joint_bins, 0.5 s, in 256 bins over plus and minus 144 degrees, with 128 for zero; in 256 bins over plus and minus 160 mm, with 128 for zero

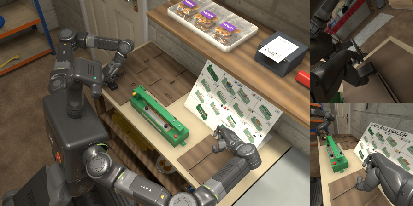R joints 117 64 -102 75 148 -75 -37, 526 -303 944, -28 44 -85, 64 75 18, 21, tips 16 22 106, 17 72 108, 6 43 74, -10 40 66, -22 39 59. L joints 111 67 -98 111 123 -114 -126, 340 332 847, 0 0 -100, 100 7 0, 54, tips 15 -13 124, 23 -82 126, 7 -81 125, -10 -40 66, -21 -39 60. Torso joints 156. Base. Camera -15 -746 2000, 32 55 -77, 86 -51 0

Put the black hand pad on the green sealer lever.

128 128 128 128 128 128 128 54 128 128 128 128 128 128 128 128 128 128 128 128 128 128 128 125 129 127 129 126 131 127 143 128 128 128 128 128 128 128 128 128 128 128 128 128 128 128 128 128 128 128
